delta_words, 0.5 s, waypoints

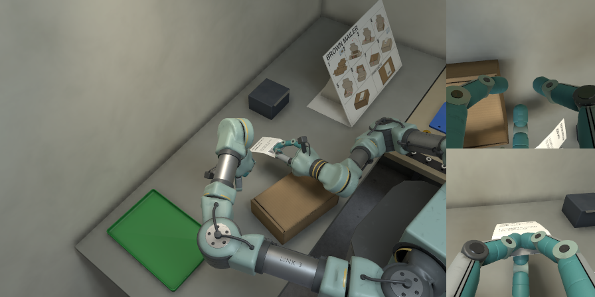R 91 1036 835, -64 26 72, 73 48 48, 0, tips 0 -5 146, 6 4 145, -7 4 146. L -37 1034 732, -2 99 14, -89 -9 44, 33, tips 0 25 147, 21 -12 146, -21 -12 147. Base. Camera 1208, -6 77 63, 100 8 0

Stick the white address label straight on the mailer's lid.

R left 15 down 5 near 67 tipnear 1 open 6t500513492i484490488m518489487 L right 12 down 6 away 76 tipnear 2 cw 13 tipleft 9 open 1t500500500i500500501m500500500 B500500500
